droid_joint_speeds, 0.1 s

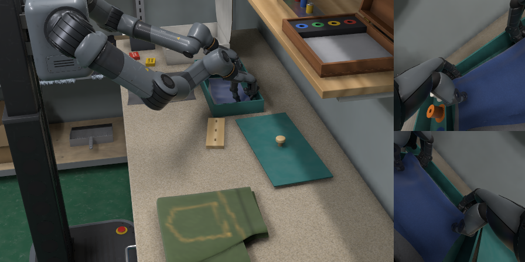R joints 47 12 -64 67 13 -52 57, 651 78 837, 9 3 -100, 95 29 9, 30, tips 17 23 124, 26 70 125, 6 70 124, -13 40 66. L joints 24 46 -43 90 17 -50 54, 647 267 839, 9 1 -100, -99 -7 -9, 30, tips 17 -23 123, 26 -70 125, 6 -70 125, -13 -40 67. Torso joints 708. Base. Camera 152 -1648 1805, 15 84 -53, 98 -20 -3

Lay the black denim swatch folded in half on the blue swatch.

[0.01, 0.17, 0.17, 0.48, 0.01, -0.26, -0.04, 0.68, 0.000, 0.000, 0.000, 0.000, 0.000, 0.000, 0.000, 0.000, 0.000, 0.000, 0.000, 0.000, 0.00, 0.18, 0.17, 0.39, 0.05, -0.24, 0.00, 0.69, 0.000, 0.000, 0.000, 0.000, 0.000, 0.000, 0.000, 0.000, 0.000, 0.000, 0.000, 0.000, 0.001, 0.000, 0.000, 0.00]
